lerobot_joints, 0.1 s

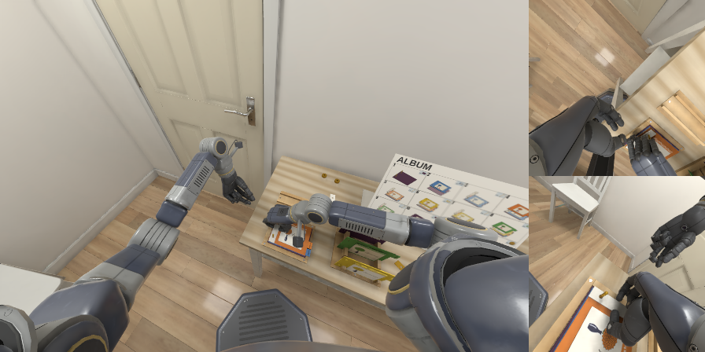R joints 63 58 -119 105 55 -38 -7, 379 -91 15, 0 0 -100, 49 87 0, 9, tips 17 30 107, 18 62 108, 6 45 63, -10 42 56, -22 42 51. L joints 5 49 -39 60 52 -107 86, 473 -3 100, -57 -66 -49, -25 -42 87, 12, tips 15 -33 124, 23 -60 125, 6 -60 126, -10 -40 66, -22 -39 60. Torso joints 620. Base. Camera 110 -11 676, 63 -8 -77, -13 -99 0
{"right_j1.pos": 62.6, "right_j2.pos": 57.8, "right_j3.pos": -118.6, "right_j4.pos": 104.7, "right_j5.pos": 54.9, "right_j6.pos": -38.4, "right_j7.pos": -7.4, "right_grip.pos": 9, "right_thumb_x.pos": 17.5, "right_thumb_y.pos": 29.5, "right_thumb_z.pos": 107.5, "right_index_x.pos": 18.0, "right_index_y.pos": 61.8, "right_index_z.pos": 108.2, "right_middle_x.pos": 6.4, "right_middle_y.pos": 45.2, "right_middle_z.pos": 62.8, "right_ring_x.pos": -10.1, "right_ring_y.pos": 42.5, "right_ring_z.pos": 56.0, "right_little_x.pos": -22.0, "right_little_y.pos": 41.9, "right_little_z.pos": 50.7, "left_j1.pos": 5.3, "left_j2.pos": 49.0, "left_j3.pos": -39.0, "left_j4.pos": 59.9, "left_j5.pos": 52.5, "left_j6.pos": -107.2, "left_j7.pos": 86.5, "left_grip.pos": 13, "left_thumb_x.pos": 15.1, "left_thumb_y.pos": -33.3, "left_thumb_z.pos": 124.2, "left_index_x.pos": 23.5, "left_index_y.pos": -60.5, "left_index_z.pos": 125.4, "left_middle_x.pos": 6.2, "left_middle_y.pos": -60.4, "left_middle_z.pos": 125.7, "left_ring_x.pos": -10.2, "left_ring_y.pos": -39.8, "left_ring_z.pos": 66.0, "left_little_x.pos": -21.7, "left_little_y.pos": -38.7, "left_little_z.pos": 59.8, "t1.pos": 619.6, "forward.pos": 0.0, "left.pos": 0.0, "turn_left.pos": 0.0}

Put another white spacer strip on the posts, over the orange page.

{"right_j1.pos": 62.6, "right_j2.pos": 57.7, "right_j3.pos": -118.6, "right_j4.pos": 104.7, "right_j5.pos": 54.8, "right_j6.pos": -38.4, "right_j7.pos": -7.4, "right_grip.pos": 0, "right_thumb_x.pos": 17.5, "right_thumb_y.pos": 36.8, "right_thumb_z.pos": 103.8, "right_index_x.pos": 19.0, "right_index_y.pos": 53.1, "right_index_z.pos": 104.0, "right_middle_x.pos": 6.4, "right_middle_y.pos": 44.3, "right_middle_z.pos": 63.3, "right_ring_x.pos": -10.6, "right_ring_y.pos": 42.0, "right_ring_z.pos": 56.6, "right_little_x.pos": -21.7, "right_little_y.pos": 41.9, "right_little_z.pos": 50.6, "left_j1.pos": 5.3, "left_j2.pos": 49.0, "left_j3.pos": -39.0, "left_j4.pos": 59.9, "left_j5.pos": 52.5, "left_j6.pos": -107.2, "left_j7.pos": 86.5, "left_grip.pos": 12, "left_thumb_x.pos": 15.1, "left_thumb_y.pos": -33.3, "left_thumb_z.pos": 124.3, "left_index_x.pos": 23.4, "left_index_y.pos": -60.5, "left_index_z.pos": 125.3, "left_middle_x.pos": 6.1, "left_middle_y.pos": -59.7, "left_middle_z.pos": 125.7, "left_ring_x.pos": -10.3, "left_ring_y.pos": -40.3, "left_ring_z.pos": 65.7, "left_little_x.pos": -21.4, "left_little_y.pos": -38.7, "left_little_z.pos": 59.9, "t1.pos": 619.6, "forward.pos": 0.0, "left.pos": 0.0, "turn_left.pos": 0.0}
